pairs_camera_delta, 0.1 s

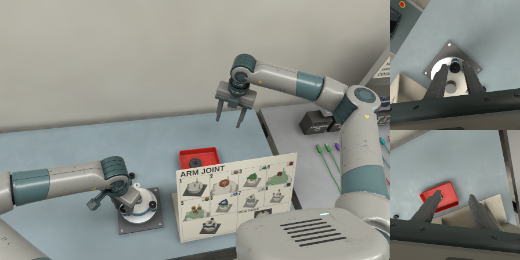R 125 -35 1097, -9 59 81, 94 32 -13, 68. L -240 264 985, -9 59 81, -87 -44 23, 37. Base. Camera 1079, 9 -59 -80

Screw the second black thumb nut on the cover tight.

R: position x=+0 y=+0 z=+0 | L: position x=+0 y=+0 z=+1 rotation rx=+2.7 ry=-17.9 rz=-24.5 | base forward=+0 left=+0 turn_left=+0.0
